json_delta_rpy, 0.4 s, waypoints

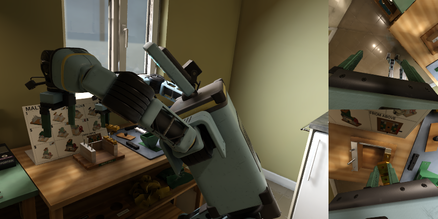R 588 -124 177, -1 0 -100, -15 -99 0, 24. L 506 351 338, 0 0 -100, 0 -100 0, 110. Base. Camera 32 977 627, 20 -94 -28, -97 -23 7

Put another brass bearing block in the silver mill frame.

{"right": {"position": {"x": 65.6, "y": 90.1, "z": -8.1}, "rotation": {"roll": -0.1, "pitch": -0.7, "yaw": -22.3}, "grip": 0.17}, "left": {"position": {"x": -0.2, "y": 0.2, "z": -0.3}}, "base": {"forward": -0.1, "left": -0.1, "turn_left": 0.0}}
